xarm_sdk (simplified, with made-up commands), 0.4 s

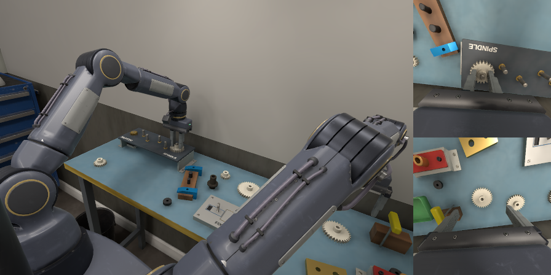R 613 -400 128, 0 0 -100, 0 100 0, 110. L 609 236 85, 0 0 -100, -12 99 0, 26. Base. Camera -49 -303 561, 76 46 -46, 55 -83 7
right.set_servo_cartesian([612.9, -399.7, 127.8, 180.0, -0.1, -180.0])
right.set_gripper_position(850)
left.set_servo_cartesian([609.1, 235.7, 85.3, 180.0, 0.0, -173.4])
left.set_gripper_position(202)
base.move(0.0, 0.0, 0.0)

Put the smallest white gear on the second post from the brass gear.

right.set_servo_cartesian([613.2, -399.5, 127.7, 180.0, -0.1, -180.0])
left.set_servo_cartesian([608.5, 235.8, 90.8, 179.9, 0.0, -173.4])
left.set_gripper_position(276)
